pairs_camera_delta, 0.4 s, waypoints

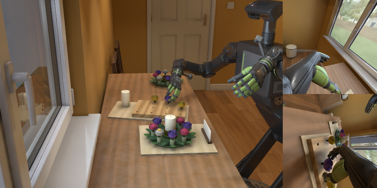R 162 23 1823, -56 82 14, 26 34 -90, 53, tips 15 13 124, 24 81 125, 6 81 125, -10 40 66, -21 39 59. L 348 -35 1185, -84 48 26, 12 -30 95, 96, tips 15 12 123, 21 -106 124, 4 -106 125, -13 -107 122, -28 -104 102. Base. Camera 1585, -1 -93 -36

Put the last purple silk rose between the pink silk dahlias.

R: position x=+0 y=+0 z=+0 rotation rx=+0.2 ry=-0.3 rz=+0.8 grip=-10 thumb thumb_x=+0 thumb_y=+7 thumb_z=+0 index index_x=+0 index_y=-6 index_z=+0 middle middle_x=+0 middle_y=-5 middle_z=+0 ring ring_x=+0 ring_y=+0 ring_z=+0 little little_x=+0 little_y=+0 little_z=+0 | L: position x=+0 y=+0 z=+0
